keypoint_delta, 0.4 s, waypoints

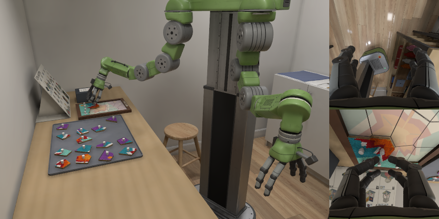R -476 538 1545, -43 87 -25, 53 2 -85, 18, tips 18 -17 147, 18 17 146, -18 17 146, -18 -17 147. L 354 503 655, 0 100 0, -91 0 -41, 126, tips 18 74 147, 18 -74 147, -18 -74 147, -18 74 147. Base. Camera 601, 0 37 93, 100 1 0

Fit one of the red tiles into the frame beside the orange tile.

R515484362502501489515500487t500501500i500500500m500500500r500500500 L500500499501501501501501501 B500500500
